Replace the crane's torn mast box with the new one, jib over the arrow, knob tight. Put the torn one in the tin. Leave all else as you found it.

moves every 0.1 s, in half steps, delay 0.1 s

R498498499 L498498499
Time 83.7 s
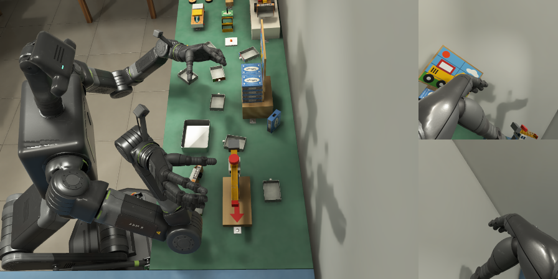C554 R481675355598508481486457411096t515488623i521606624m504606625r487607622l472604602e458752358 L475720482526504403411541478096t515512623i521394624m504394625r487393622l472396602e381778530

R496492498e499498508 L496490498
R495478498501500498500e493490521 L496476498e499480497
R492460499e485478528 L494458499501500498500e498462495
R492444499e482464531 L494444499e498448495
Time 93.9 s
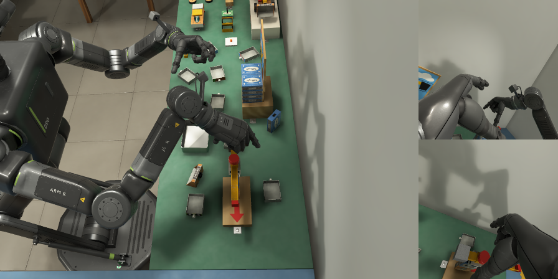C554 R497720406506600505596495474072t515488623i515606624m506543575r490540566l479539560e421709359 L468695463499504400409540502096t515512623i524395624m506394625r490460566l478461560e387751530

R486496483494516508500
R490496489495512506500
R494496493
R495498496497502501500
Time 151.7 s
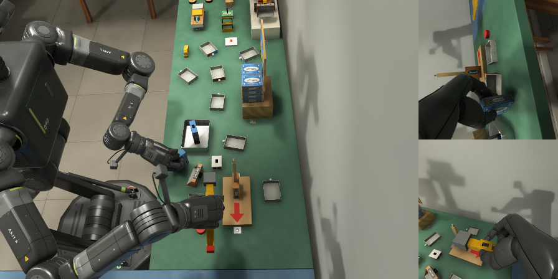C554 R478719365502581559600500497008t516531624i516562626m506545562r490543556l478542551e387719319 L446772430556571544438500578016t515469625i524438626m506437625r490457556l478458551e414737506

hold
L497496501t501493498i499504499m500503499
Lt500498500i500501500m500501500
L499494502t500501500i500499500m500499500
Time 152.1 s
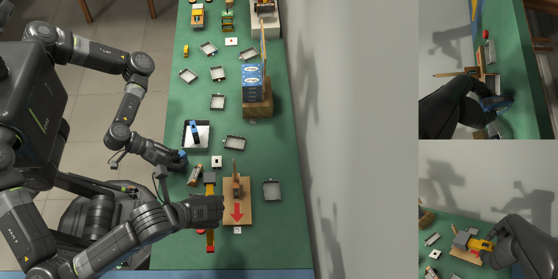C554 R478719364502581559600500497008t516531624i516562626m506545562r490543556l478542551e387719319 L446772430556571544438500579016t514469625i524438626m506437625r490457556l478458551e414737506

Lt500501500i500499500m500499500
Lt500501500i500498500m500498500
L497498501499500502500t500502500i500498500m500497500
Rt503513496i502484494 L499496502495500506500t500506500i500494500m500494500r500501501l500501501
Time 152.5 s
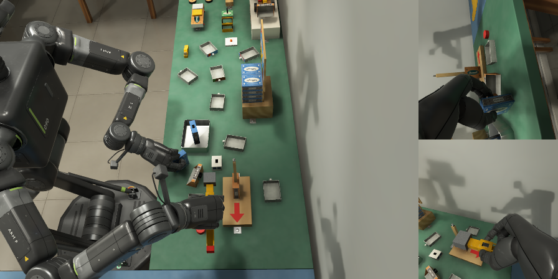C554 R478719364502581559600500497008t516531624i516562626m506545562r490543556l478542551e387719318 L446772430556571543438500579021t514471625i524436626m506435625r490457556l478458551e414737506

L501496503491500511500t501511500i500490500m500489500r500503503
L502496505485500519500i500491500m500492500r500502506l501502505
Rt500514496i502486495 L502496505480500526500r500501504l501501504
L503494508475500531500r500500503l501502503
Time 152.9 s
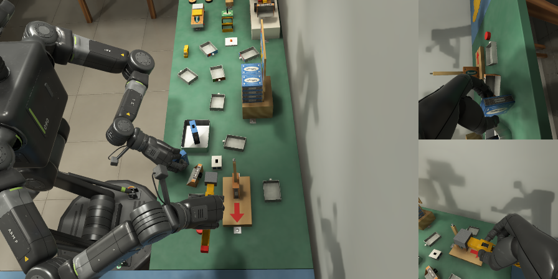C554 R478719364502581559600500497008t518530624i516561625m506545562r490543556l478542551e387719318 L447772430549578538438500579040t515481625i524426626m506425625r490460560l479460554e413737508

L504494506473500532500r500500502l500501504
L504494506474500534500r500500502l500500504
L504496506474500534500r500500502e495490535
L504496506475500532500r500500502
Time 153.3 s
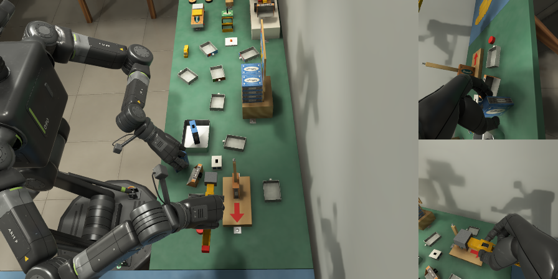C554 R478719365502581559600500497008t517530624i515561625m506545562r490543556l478542551e387719318 L447771430530592524438500579042t515482625i524425626m506425625r490460563l478461559e412736515

L506496507473500532500r500500502
L506496507472500533500
L506498507473500532500r500500501
L504498506475500532500
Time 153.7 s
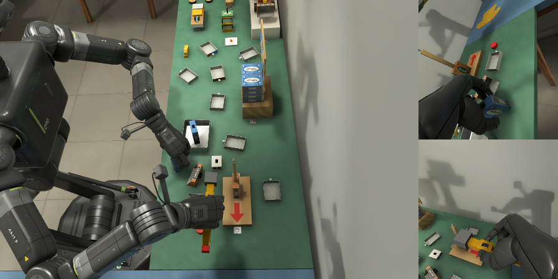C554 R478719364502581559600500497008t517530624i515561625m506545562r490543556l478542551e387719318 L447771430508599507439500579042t515482625i524425626m506425625r490460565l478461560e410735522

L504498506475498532500
L505498509474498534500
L505500509472500533500
Rt499514496 L505502509473500532500
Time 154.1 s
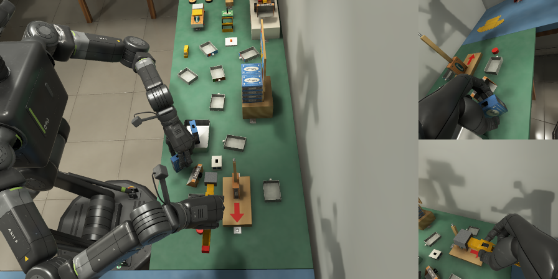C554 R478719364502581559600500497008t517530624i515561625m506545562r490543556l478542551e387719318 L448771430484598487438500579042t515482625i524425626m506425625r490460566l479461560e408735527

L504502506475500532500
L504502506475500532500
L504502506475500532500
L504502506475500532500
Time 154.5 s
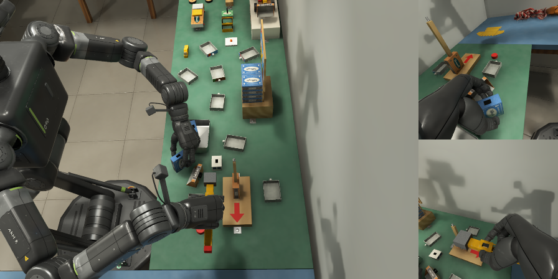C554 R478719364502581559600500497008t516530624i515561625m506545562r490543556l478542551e387719318 L448772431466590473438500579042t515482625i524425626m506425625r490460566l479461560e406736527

L503500503476500529500
L501500503480500524500
L500500504486500516500
L498500504491500509500
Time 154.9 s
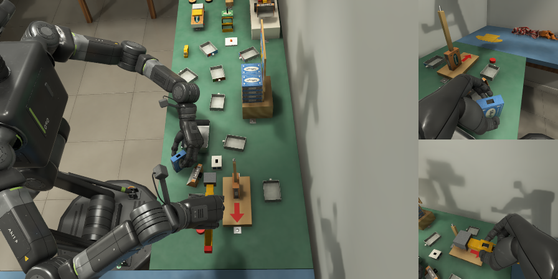C554 R478719364502581559600500497008t516530624i515561625m506545562r490543556l478542551e387719318 L448772431450577460438500579042t515482625i524425626m506425625r490460566l479461560e404739526

L497498501497500503500
hold
hold
L499498502
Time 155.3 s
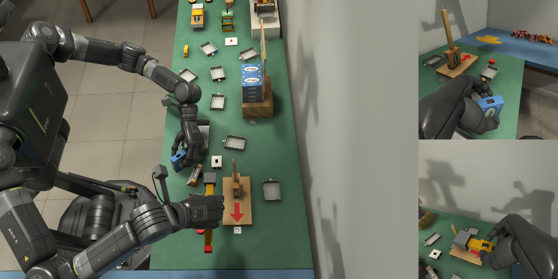C554 R478719364502581559600500497008t516530624i515561625m506545562r490543556l478542551e387719318 L448772431448575459438500579042t515482625i524425626m506425625r490460566l479461560e404740525

hold
hold
L498498504
hold
hold
L499500502
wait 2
L499498502t500493500i500506500m500505500
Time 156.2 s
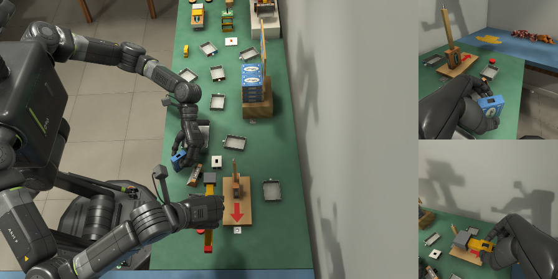C554 R478719364502581559600500497008t516530624i515561625m506545562r490543556l478542551e387719318 L448772431449575459438500579042t515482625i524425626m506425625r490460566l479461560e404740525

L499496502500502500500
L501496503t500494500i500507500m500505500
L501496503500502500500t500494500i500507500m500505500
L501498503500502500500t500495500i500507500m500505500
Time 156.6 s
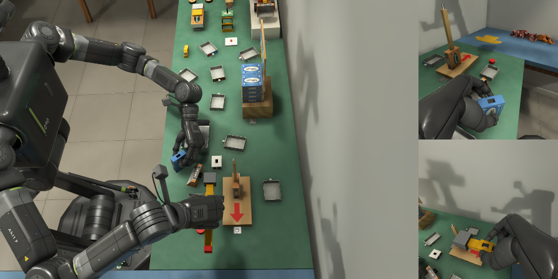C554 R478719364502581559600500497008t516530624i515561625m506545562r490543556l478542551e387719318 L448772431448576460439500579030t515475625i524431626m506430625r490460566l479461560e404740525

Lt500494500i500507500m500505500
L499498502500502500500t500495500i500507500m500505500
L499498502t500499499i500502499m500505500
L501500503500502500500m500505500
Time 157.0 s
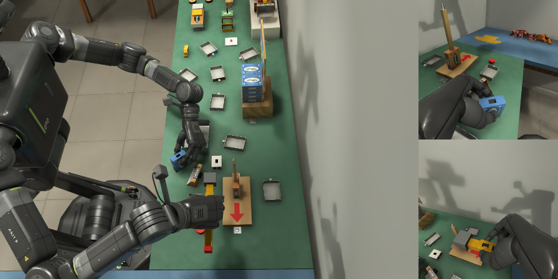C554 R478719364502581559600500497008t516530624i515561625m506545562r490543556l478542551e387719318 L449772431448575460440500580018t515470625i524438626m506436625r490460566l479461560e405740525

Lt500494499i499505499m500501500
Lt501488498i499507499m500501499r500500498l500500498
L499498502t501486497i499507499m500502498r500500497l501500497
Lt501488497i499507498m500504498r500500497
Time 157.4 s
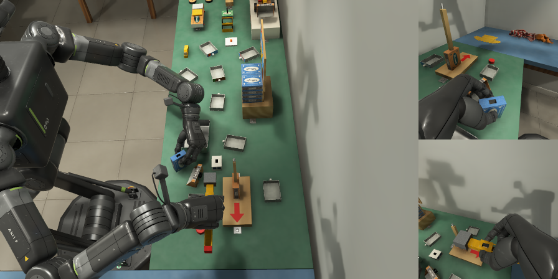C554 R478719364502581559600500497008t516530624i515561625m506545562r490543556l478542551e387719318 L449772431447575461440500580016t515470625i524440626m507438626r490460565l478461559e405739524

Lr500500497l501499497
Lr500500497
L497486501
L497466501m499504498r500500497l500500498
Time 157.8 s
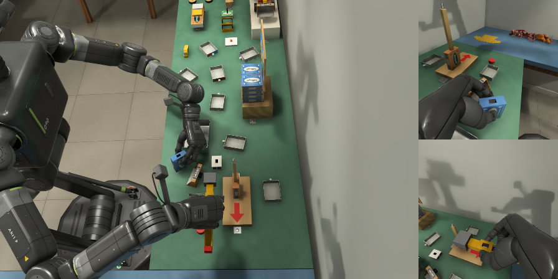C554 R478719364502581559600500497008t516530624i515561625m506545562r490543556l478542551e387719318 L449772431447575461440500580015t515469625i525440626m507438625r490460561l479460555e405739524

L504440502
L512418499500496500500
L527400493500492500500r500499498l500499498e534456502
L541392487500486500500
